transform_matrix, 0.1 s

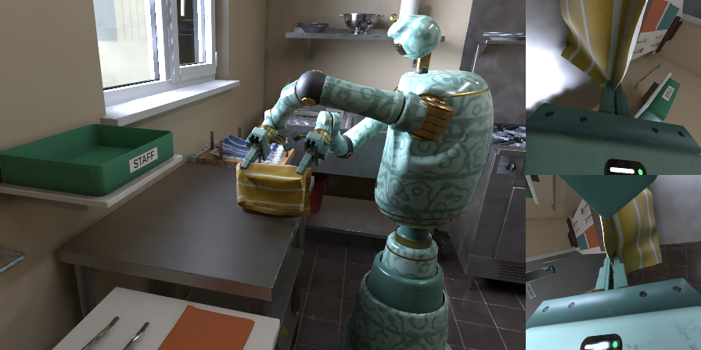R 393 215 1031, 28 75 -60, 0 -62 -78, 4. L 570 217 1030, 28 75 -60, 0 62 78, 3. Base. Camera 239 1309 1413, 23 -91 -34, -97 -25 3
right matrix: 0.960 -0.003 0.281 0.393 -0.223 -0.620 0.752 0.215 0.172 -0.784 -0.596 1.031; gripper: 0.004
left matrix: -0.960 -0.002 0.280 0.570 0.218 0.623 0.751 0.217 -0.176 0.782 -0.598 1.030; gripper: 0.003
base: 0.000 0.000 0.000

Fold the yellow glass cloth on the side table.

right matrix: 0.959 -0.004 0.283 0.392 -0.246 -0.505 0.827 0.220 0.139 -0.863 -0.485 1.028; gripper: 0.002
left matrix: -0.959 -0.005 0.282 0.569 0.240 0.510 0.826 0.223 -0.148 0.860 -0.489 1.026; gripper: 0.001
